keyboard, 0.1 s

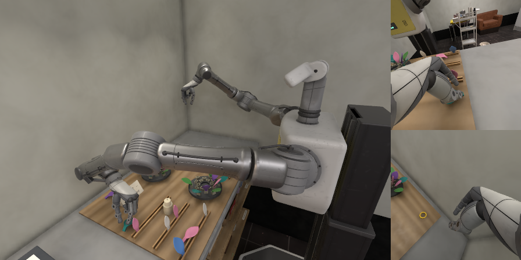R -56 312 1233, 1 100 0, -98 1 21, 10, tips 16 32 134, 17 68 135, 7 48 80, -11 44 71. L -289 585 543, -6 92 -39, -97 4 25, 7, tips 16 -34 134, 17 -67 136, 7 -47 80, -11 -43 71. Base. Camera 641, -1 38 92, 100 3 0

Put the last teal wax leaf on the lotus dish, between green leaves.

L> f8 x1
